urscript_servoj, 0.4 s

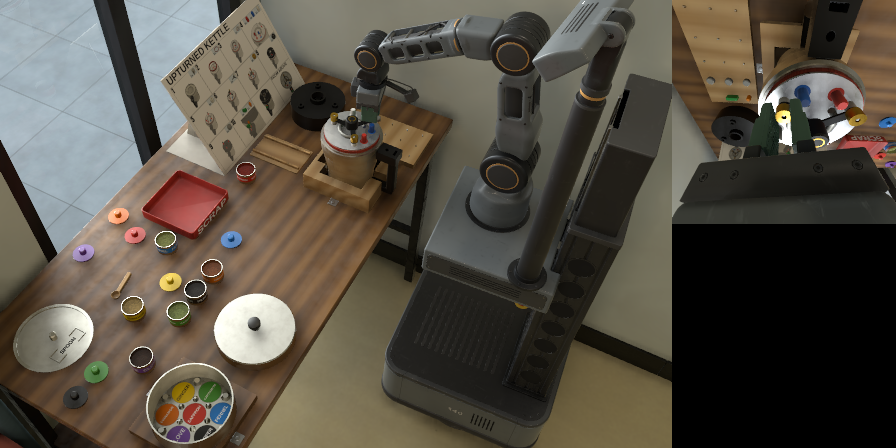R joints 3 1 118 0 61 167, 414 -17 210, 0 0 -100, -18 98 0, 17. Torso joints 432. Base. Camera -59 1211 1420, 26 -57 -78, -91 -42 0
servoj([0.0466, 0.0165, 2.0552, -0.0022, 1.0694, 2.9135])
rq_move(210)
set_torso([0.432])
set_base([0.000, 0.000, 0.0000])

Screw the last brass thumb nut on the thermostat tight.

servoj([0.0464, 0.0166, 2.0553, -0.0023, 1.0693, 2.9307])
rq_move(169)
set_base([0.000, 0.000, -0.0003])
